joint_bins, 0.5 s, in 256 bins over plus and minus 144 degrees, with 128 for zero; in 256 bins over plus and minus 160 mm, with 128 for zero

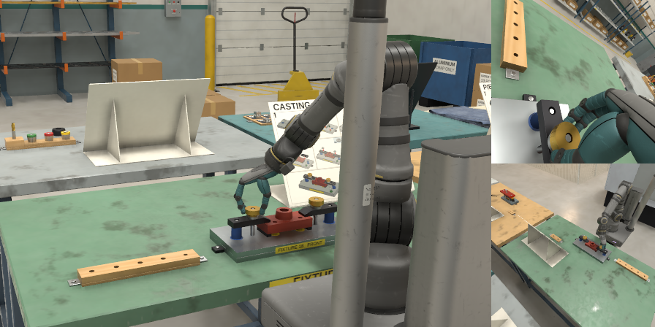R joints 30 -2 30 131 51 34 -83, 413 83 88, -1 0 -100, 72 69 -1, 28, tips 13 19 104, 21 59 105, 5 59 105. Torso joints 524. Base. Camera -764 694 578, 86 -43 -28, -44 -90 2

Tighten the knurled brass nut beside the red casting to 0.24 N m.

160 98 168 128 117 130 198 40 129 136 123 127 124 126 128 124 126 128 128 128 128
